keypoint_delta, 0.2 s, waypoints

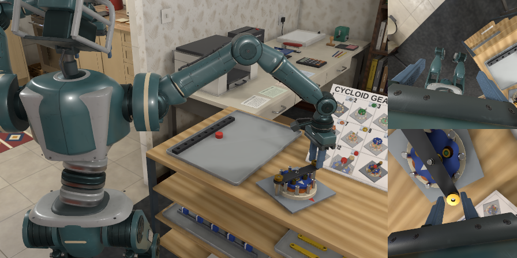R 396 690 1053, 1 100 -1, -24 1 97, 35. L -373 408 1346, 0 100 0, 100 0 -2, 110. Base. Camera 780, -1 47 88, 100 1 0

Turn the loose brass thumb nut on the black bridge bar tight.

R500501501516500506483500492 L500500500 B500500500
